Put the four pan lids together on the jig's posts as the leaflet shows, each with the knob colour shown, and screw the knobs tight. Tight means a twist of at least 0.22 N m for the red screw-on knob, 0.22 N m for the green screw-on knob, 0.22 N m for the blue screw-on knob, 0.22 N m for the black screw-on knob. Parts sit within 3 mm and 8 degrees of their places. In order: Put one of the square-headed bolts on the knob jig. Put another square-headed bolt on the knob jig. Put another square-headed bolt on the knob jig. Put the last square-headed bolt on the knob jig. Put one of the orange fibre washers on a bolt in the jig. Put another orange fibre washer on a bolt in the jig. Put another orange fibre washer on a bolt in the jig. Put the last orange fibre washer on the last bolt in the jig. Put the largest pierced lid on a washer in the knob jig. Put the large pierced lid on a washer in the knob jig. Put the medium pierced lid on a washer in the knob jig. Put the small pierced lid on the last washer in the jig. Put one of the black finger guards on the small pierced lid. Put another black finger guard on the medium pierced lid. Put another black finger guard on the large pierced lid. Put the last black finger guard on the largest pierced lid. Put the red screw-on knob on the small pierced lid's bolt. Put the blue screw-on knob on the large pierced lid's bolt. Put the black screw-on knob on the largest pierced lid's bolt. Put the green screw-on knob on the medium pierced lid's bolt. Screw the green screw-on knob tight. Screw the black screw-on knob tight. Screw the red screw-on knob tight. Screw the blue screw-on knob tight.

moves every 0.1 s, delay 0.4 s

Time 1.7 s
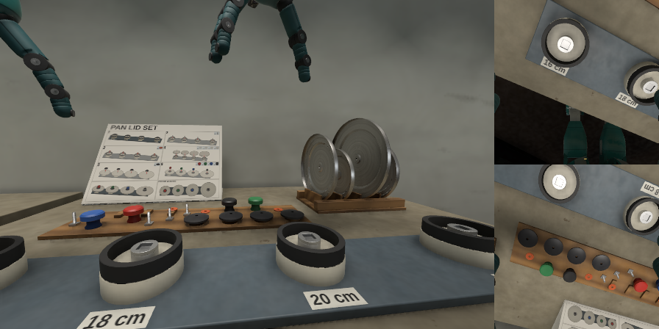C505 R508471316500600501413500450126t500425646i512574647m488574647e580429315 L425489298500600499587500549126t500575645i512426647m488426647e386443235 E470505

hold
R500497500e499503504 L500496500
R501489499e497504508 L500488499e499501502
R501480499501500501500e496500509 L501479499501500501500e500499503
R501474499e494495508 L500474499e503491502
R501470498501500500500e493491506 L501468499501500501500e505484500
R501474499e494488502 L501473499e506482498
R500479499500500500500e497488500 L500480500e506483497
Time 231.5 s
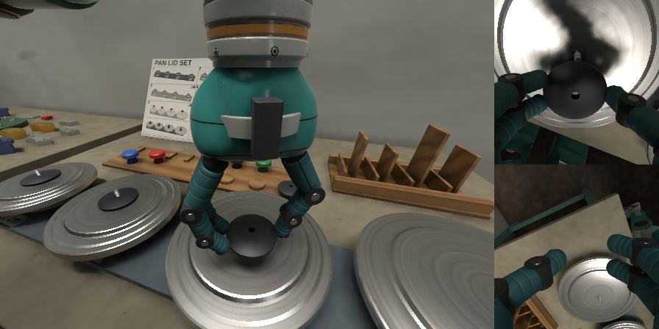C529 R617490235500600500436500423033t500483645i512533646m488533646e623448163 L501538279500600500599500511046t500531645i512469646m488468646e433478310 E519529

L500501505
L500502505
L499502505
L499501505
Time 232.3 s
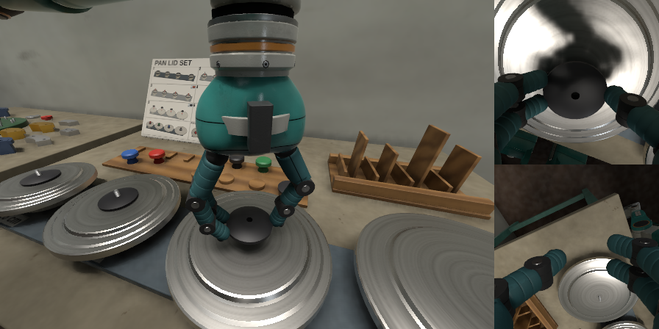C529 R617490235500600500436500423033t500483645i512533646m488533646e623448163 L501540284500600500599500510046t500531645i512469646m488468646e430478310 E519529

L500505500
L500505500
L500505500
L500503500
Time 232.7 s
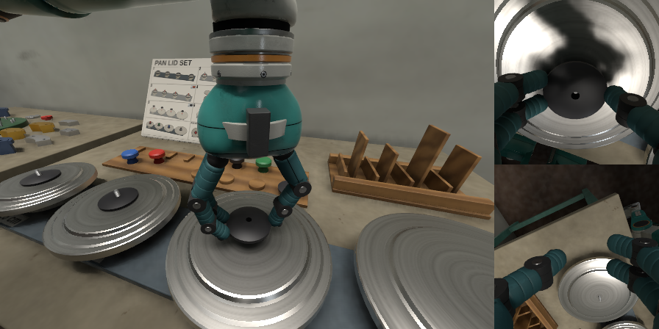C529 R617490235500600500436500423033t500483645i512533646m488533646e623448163 L501541285500600500599500511046t500531645i512469646m488468646e430479310 E519529

hold
hold
Lt500493499i500505499m500506499
Lt500498500i500501500m500501500
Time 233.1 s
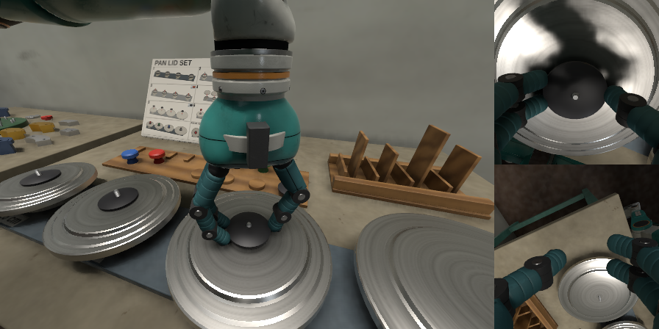C529 R617490235500600500436500423033t500483645i512533646m488533646e623448163 L501544285500600500599500511046t500531645i512469646m488468646e430480310 E519529

Lt500501500i500499500m500499500
Lt500502500i500497500m500497500
Lt500503500i500496500m500496500
Lt500504500i500496500m500496500
hold
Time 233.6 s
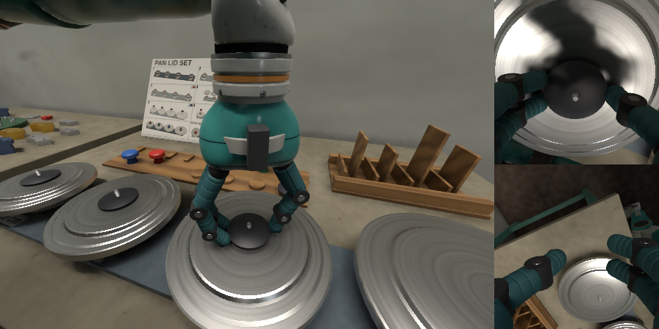C529 R617490235500600500436500423033t500483645i512533646m488533646e623448163 L501544285500600500599500511047t500532646i512468646m488468647e430480310 E519529

hold
hold
hold
L500498500
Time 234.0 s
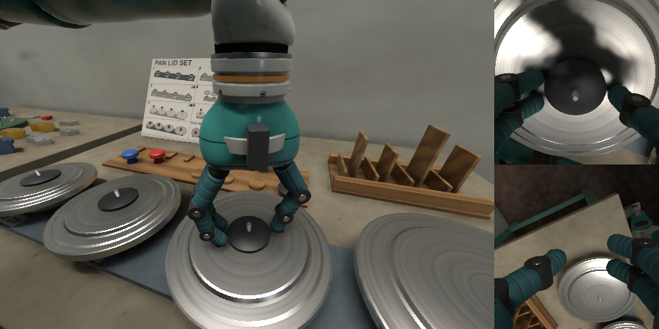C529 R617490235500600500436500423033t500483645i512533646m488533646e623448163 L501544285500600500599500511054t500536646i512465646m488464647e430480310 E519529

L500493500
L501487501t500501500
L502480504
L506478510
L512485519500499500500
L518493529500498500500
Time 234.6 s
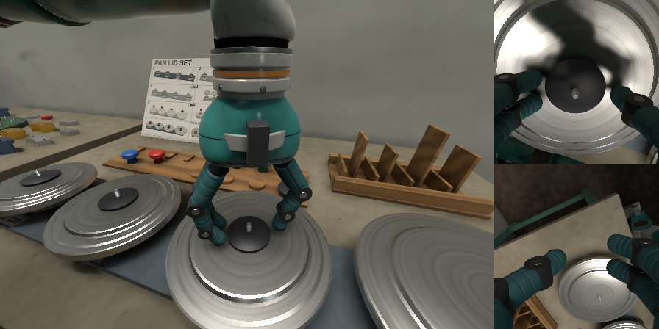C529 R617490235500600500436500423033t500483645i512533646m488533646e623448163 L501542285500600500599500511057t500537646i512464646m488463647e430479310 E519529

L522498536500497500500
L525501539500497500500
L525507539501498500500
L523514538501498500500
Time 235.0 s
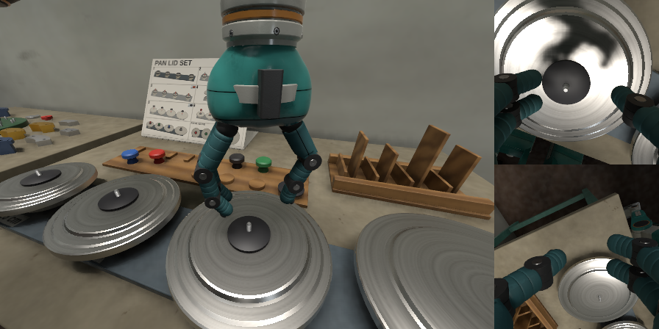C529 R617490235500600500436500423033t500483645i512533646m488533646e623448163 L504535290500600500599500511057t500538646i512464646m488463647e431475311 E519529

L521520536501497499500i500499500
L519523532
L513519522501499500500
L508512513501499500500
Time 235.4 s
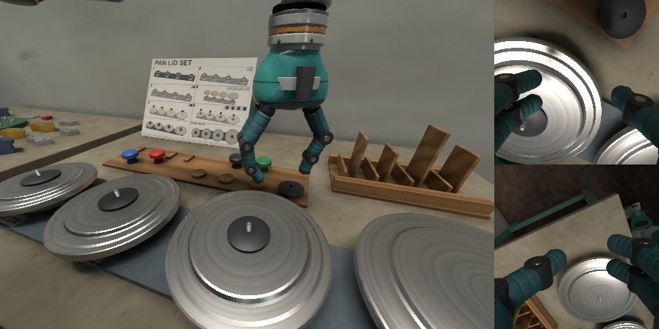C529 R617490235500600500436500423033t500483645i512533646m488533646e623448163 L514536306500600500599500515057t500538646i512464646m488463647e440475311 E519529

L504505506
hold
hold
L499503500
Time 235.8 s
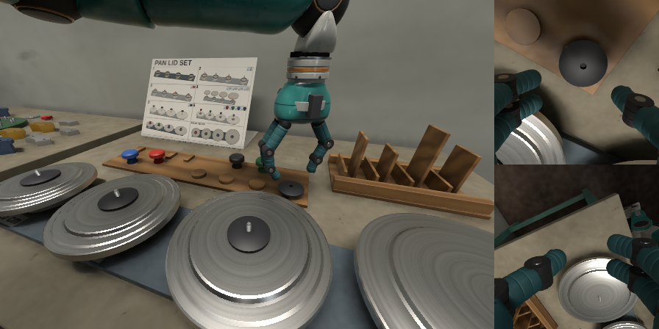C529 R617490235500600500436500423033t500483645i512533646m488533646e623448163 L522544319500600500598500518058t500538646i512463646m488463647e448479310 E519529

L499507501
L500515501
L501521500
L500519500
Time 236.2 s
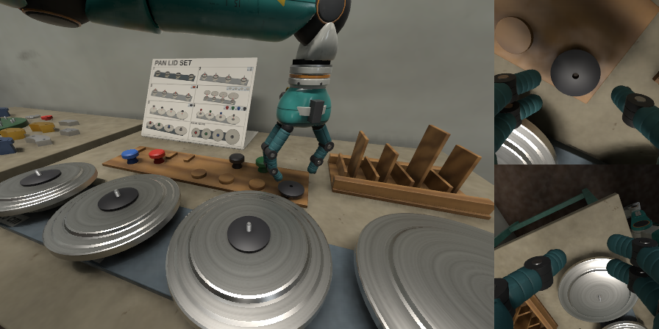C529 R617490235500600500436500423033t500483645i512533646m488533646e623448163 L523545321500600500598500518058t500538646i512463646m488463647e450480309 E519529

L500514500
L500507500
hold
hold
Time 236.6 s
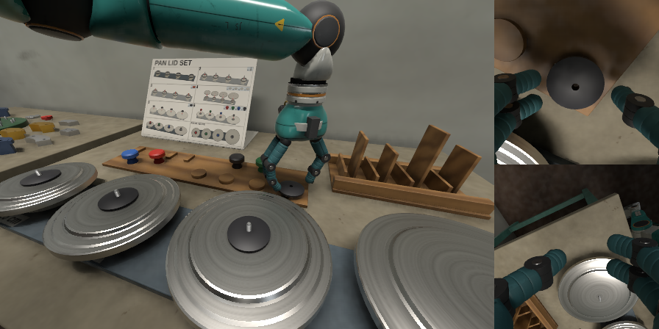C529 R617490235500600500436500423033t500483645i512533646m488533646e623448163 L523553321500600500598500518058t500538646i512463646m488463647e450483309 E519529

Lt500496500i500504500m500504500
Lt500495500i500510500m500505500
Lt500495500i500505500
Lt500495500i500505500m500505500
Lt500499500i500499500m500505500
Lm500505500
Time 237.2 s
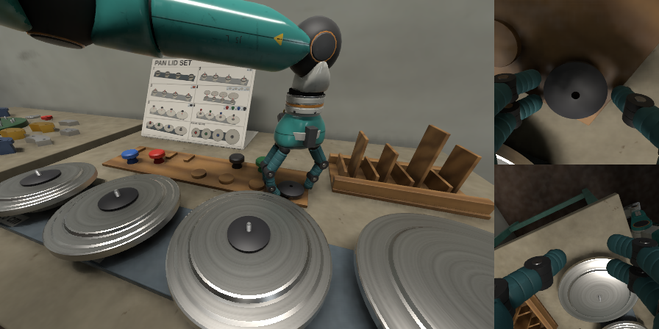C529 R617490235500600500436500423033t500483645i512533646m488533646e623448163 L523555321500600500598500518057t500538646i512463646m488463647e450485308 E519529

Lt500496499i500503500m500502500
Lt500491498i500506499m500504499
Lt500488497i500509498m500506498
Lm500507498
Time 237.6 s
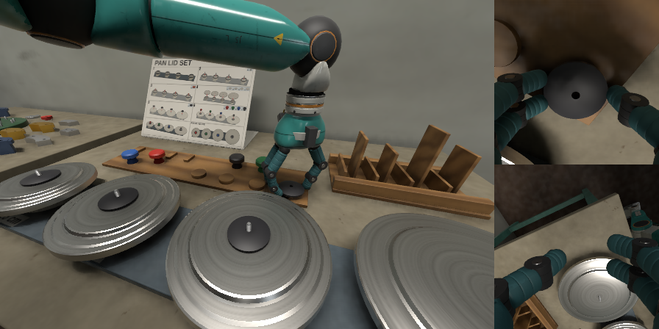C529 R617490235500600500436500423033t500483645i512533646m488533646e623448163 L523555321500600500598500518049t500534646i512468647m488469647e450485308 E519529

Lt500489498m500508499
Li500508499m500508499
hold
hold
L500499500
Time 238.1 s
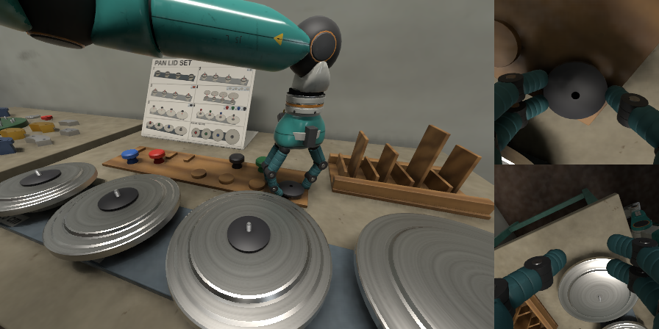C529 R617490235500600500436500423033t500483645i512533646m488533646e623448163 L523555321500600500598500518046t500533645i512469646m488469646e450485308 E519529

L500493500
L500485499
L503473495
L508464488
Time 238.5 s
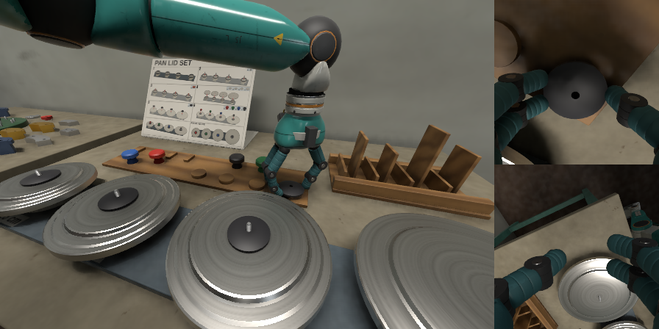C529 R617490235500600500436500423033t500483645i512533646m488533646e623448163 L523555321500600500598500518046t500532645i512469647m488469647e450485308 E519529

L514464477499501500500
L520471466
L524483459500502500500
L527493455
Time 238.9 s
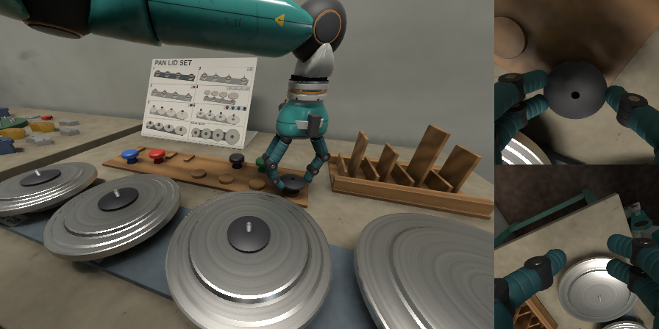C529 R617490235500600500436500423033t500483645i512533646m488533646e623448163 L524548320500600500598500518046t500532645i512469647m488469647e450481309 E519529

L527499455500502500500
L527499455
L526500455499502500500
L526500455499502500500
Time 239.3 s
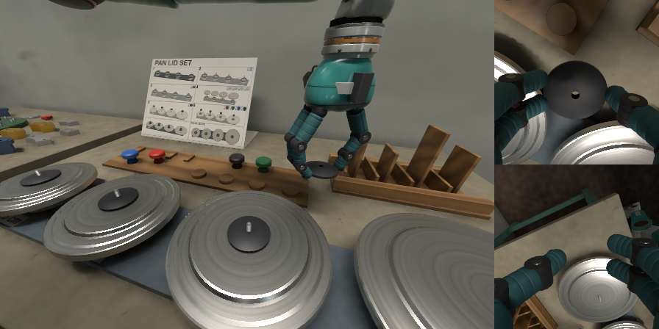C529 R617490235500600500436500423033t500483645i512533646m488533646e623448163 L532536307501600500599499517046t500532645i512469647m488469647e457476309 E519529

L527500455500502500500
L527501456
L526503457500502500500
L523504461
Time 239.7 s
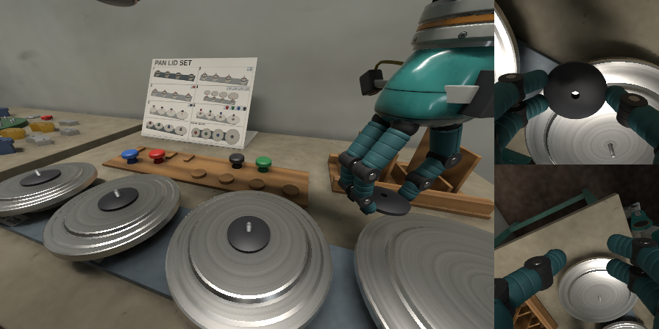C529 R617490235500600500436500423033t500483645i512533646m488533646e623448163 L543535287500600500599500514046t500532645i512469647m488469647e470476304 E519529

L517505471
L511506482500501499500
L505504492
hold
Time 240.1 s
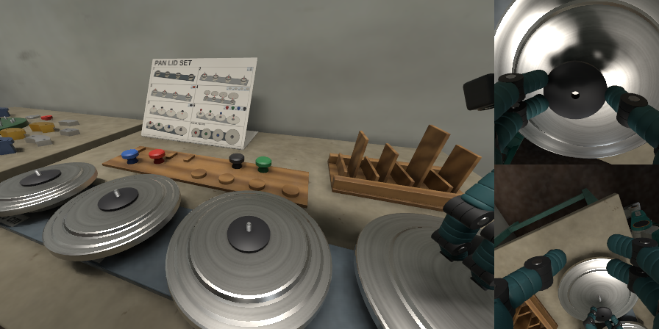C529 R617490235500600500436500423033t500483645i512533646m488533646e623448163 L555536267500600500599500511046t500532645i512469647m488469647e485477295 E519529

hold
hold
L499501503
L499501505
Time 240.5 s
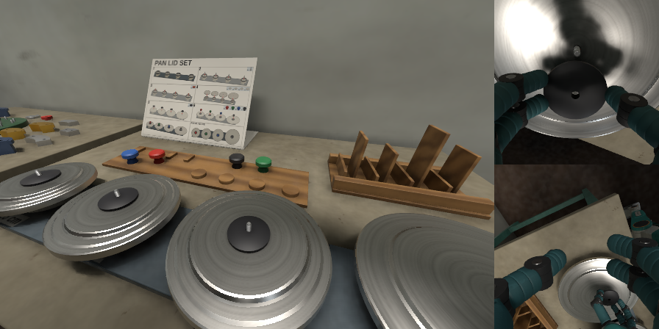C529 R617490235500600500436500423033t500483645i512533646m488533646e623448163 L560538258500600500600500510046t500532645i512469647m488469647e492478290 E519529

L499501506
L499501506
L500501505
L500501505
L499501505
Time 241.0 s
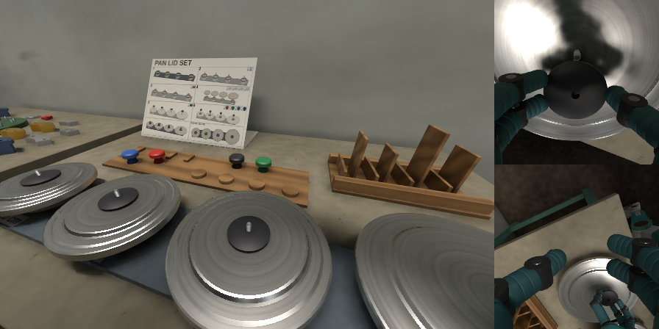C529 R617490235500600500436500423033t500483645i512533646m488533646e623448163 L560538259500600500600499510046t500532645i512469647m488469647e491478290 E519529

L499501506
L499501506
L500502505
L500502505
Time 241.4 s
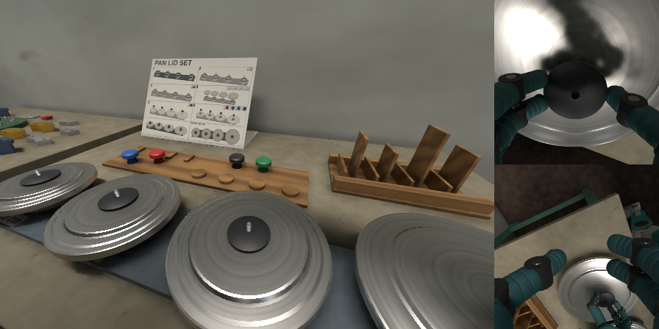C529 R617490235500600500436500423033t500483645i512533646m488533646e623448163 L559539261500600500600500510046t500532645i512469647m488469647e490478291 E519529

L499501505
L499502504
L500504502
L500506500
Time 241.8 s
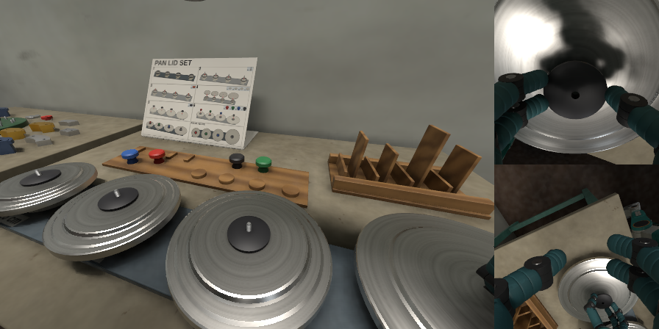C529 R617490235500600500436500423033t500483645i512533646m488533646e623448163 L559539264500600500600499510046t500532645i512469647m488469647e489478292 E519529

L500506499
L500506500
L500506500
L500505500
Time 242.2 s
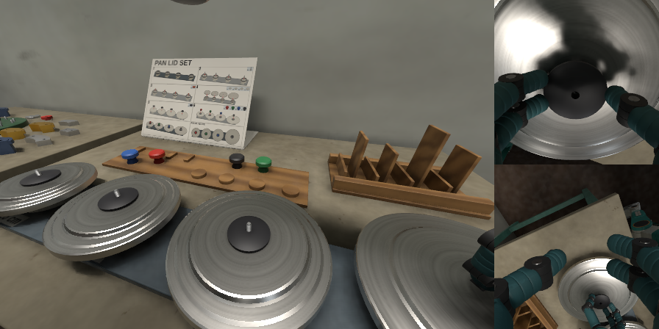C529 R617490235500600500436500423033t500483645i512533646m488533646e623448163 L559541266501600500600499510046t500532645i512469647m488469647e489479292 E519529

hold
hold
hold
hold
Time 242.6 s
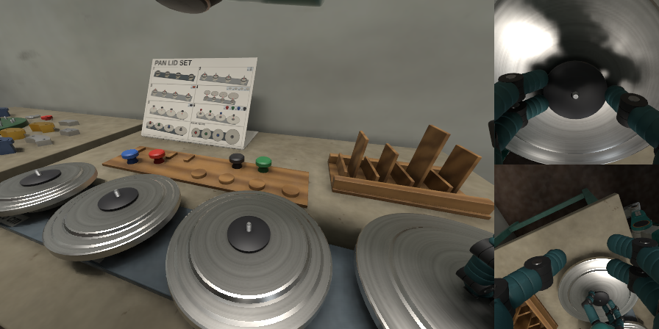C529 R617490235500600500436500423033t500483645i512533646m488533646e623448163 L559543265500600500600500510046t500532645i512469647m488469647e489480292 E519529

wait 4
Lt500494499i500505499m500505499
Lt500499500i500501500m500501500
Lt500501500i500499500m500499500
Lt500502500i500497500m500497500
Lt500503500i500496500m500496500
Lt500504500i500496500m500495500
Lt500503500
Li500498500
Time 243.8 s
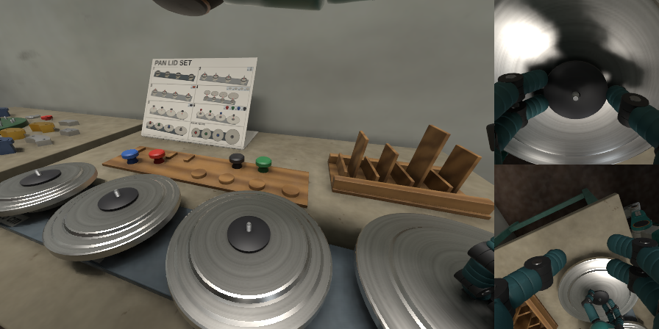C529 R617490235500600500436500423033t500483645i512533646m488533646e623448163 L559544265500600500600499510048t500534646i512468647m488469647e489480292 E519529

Lm500498500
Lm500499500
L500498500
L500491500
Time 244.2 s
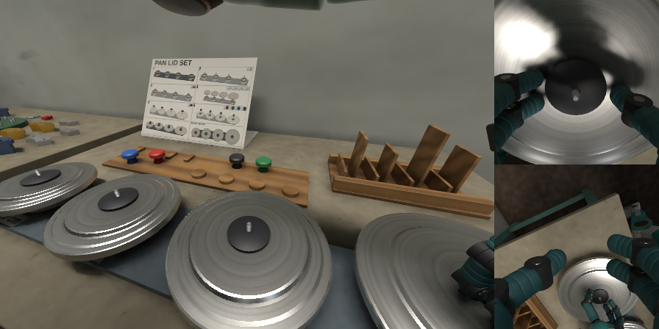C529 R617490235500600500436500423033t500483645i512533646m488533646e623448163 L559544265500600500600499510056t500538646i512464647m488464647e489480292 E519529

L499483501500499500500i500499500
L494476504500498500500
L487476510500496500500
L476485518500493500500
L467494525499490501500
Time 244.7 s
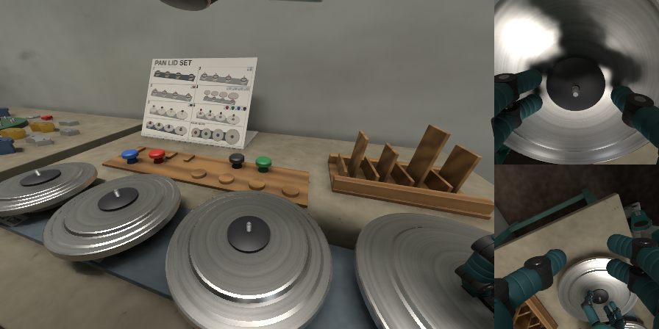C529 R617490235500600500436500423033t500483645i512533646m488533646e623448163 L559541265501600500599499510057t500538646i512464647m488463647e489480292 E519529

L461499529499488501500
L459500530500487500500
L459500531500487500500
L460500531500487501500
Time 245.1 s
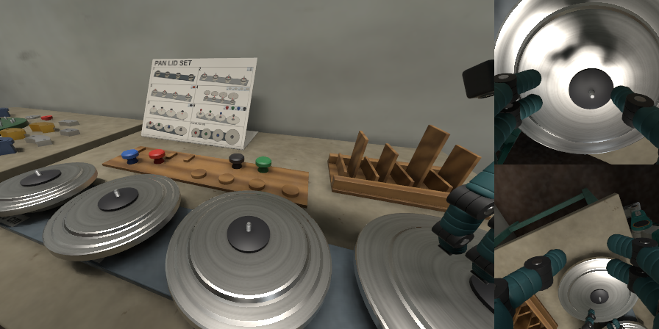C529 R617490235500600500436500423033t500483645i512533646m488533646e623448163 L551533271501600500598499518057t500538646i512463647m488463647e483475297 E519529

L459500531500487501500
L458500531500487500500
L459500531500487500500
L459500531500488501500
